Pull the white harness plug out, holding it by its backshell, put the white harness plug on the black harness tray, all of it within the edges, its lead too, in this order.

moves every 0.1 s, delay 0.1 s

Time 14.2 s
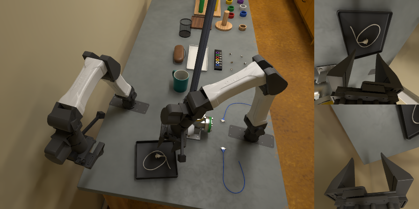C549 R441696356502600503595499468075 L508698361459591504409458507058

L502487502499501493500
hold
hold
hold
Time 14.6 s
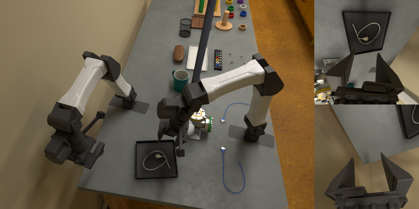C549 R441696356502600503595499468075 L509693362465594503407465508061

hold
hold
hold
hold
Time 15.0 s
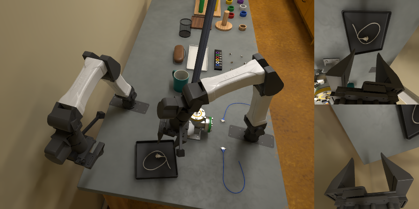C549 R441696356502600503595499468075 L509693362465594504407465508061

hold
hold
hold
hold
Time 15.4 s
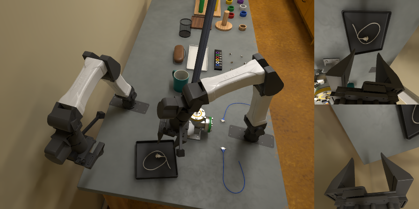C549 R441696356502600503595499468075 L509693362465594504407465508061

hold
hold
hold
hold
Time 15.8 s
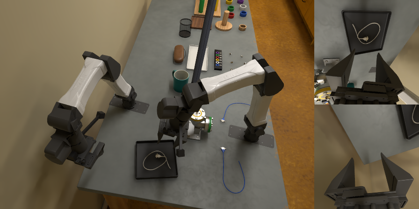C549 R441696356502600503595499468075 L509693362465594504407465508061

hold
hold
hold
hold
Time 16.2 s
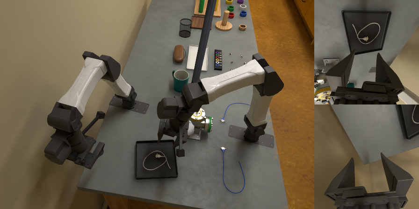C549 R441696356502600503595499468075 L509693362465594504407465508061

done
